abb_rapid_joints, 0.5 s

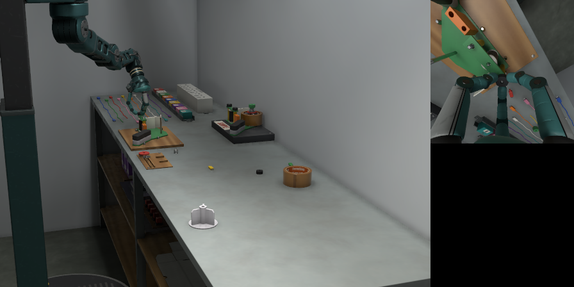R joints -60 61 27 -33 -112 -57, 396 431 897, 0 0 -100, -36 93 0, 19, tips 0 -18 152, 16 9 152, -15 9 152. Torso joints 675. Base. Camera -116 -2298 1526, 29 92 -27, 95 -30 0
MoveAbsJ [-59.8,60.8,27.0,-32.9,-111.8,-57.2], vmax, fine, tool0;
g_MoveTo 19.2;
Set_thumb [0.0,-17.9,152.1];
Set_index [15.7,9.1,151.8];
Set_middle [-15.2,8.8,151.9];
Set_torso [674.7];
Set_base [0.0,0.0,0.0];

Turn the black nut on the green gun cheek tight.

MoveAbsJ [-60.6,51.8,46.8,-39.4,-110.4,-78.8], vmax, fine, tool0;
g_MoveTo 21.0;
Set_thumb [0.0,-18.9,152.1];
Set_index [16.7,9.1,151.8];
Set_middle [-16.7,9.0,152.1];
